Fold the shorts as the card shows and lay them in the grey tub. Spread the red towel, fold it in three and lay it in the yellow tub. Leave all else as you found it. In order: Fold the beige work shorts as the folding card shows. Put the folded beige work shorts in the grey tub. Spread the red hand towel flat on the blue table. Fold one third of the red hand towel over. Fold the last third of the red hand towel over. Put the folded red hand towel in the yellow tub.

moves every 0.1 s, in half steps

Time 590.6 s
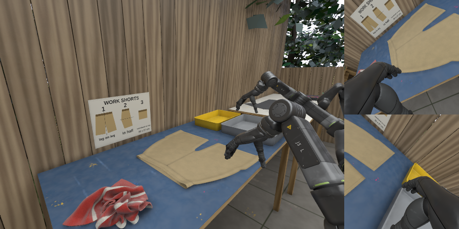C515 R619569516500600500425500567096t515488623i521606624m504606625r487607622l472604602e705557520 L566584390500600500575500433096t515512623i521394624m504394625r487393622l472396602e592584313

R503498500 L503498500
E508490
E526465
E548435
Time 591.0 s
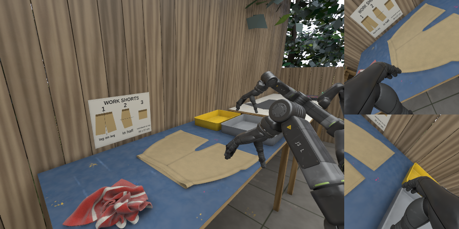C515 R619569516500600500425500567096t515488623i521606624m504606625r487607622l472604602e705557520 L566584390500600500575500433096t515512623i521394624m504394625r487393622l472396602e592584313

E565413
E566411
E551431
hold
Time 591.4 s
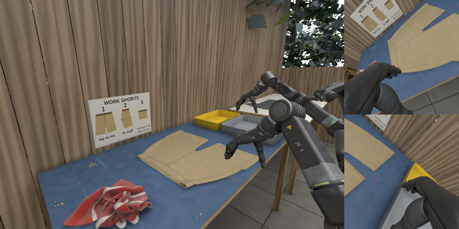C515 R619569516500600500425500567096t515488623i521606624m504606625r487607622l472604602e705557520 L566584390500600500575500433096t515512623i521394624m504394625r487393622l472396602e592584313

hold
hold
hold
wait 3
E498508
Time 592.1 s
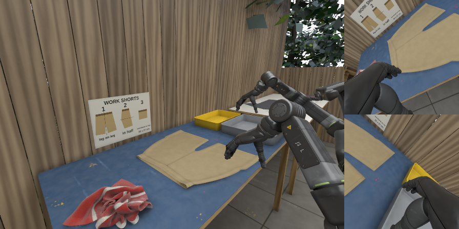C515 R619569516500600500425500567096t515488623i521606624m504606625r487607622l472604602e705557520 L566584390500600500575500433096t515512623i521394624m504394625r487393622l472396602e592584313

E491530
E481562
E470596
E461622
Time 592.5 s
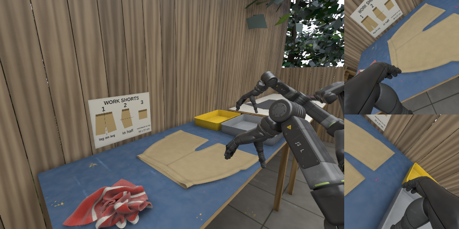C515 R619569516500600500425500567096t515488623i521606624m504606625r487607622l472604602e705557520 L566584390500600500575500433096t515512623i521394624m504394625r487393622l472396602e592584313

E457636
E457636
E461622
L503496500 E470596
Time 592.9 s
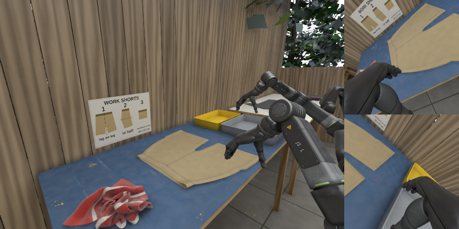C515 R619569516500600500425500567096t515488623i521606624m504606625r487607622l472604602e705557520 L566584390500600500575500433096t515512623i521394624m504394625r487393622l472396602e592584313

E481560
hold
hold
hold
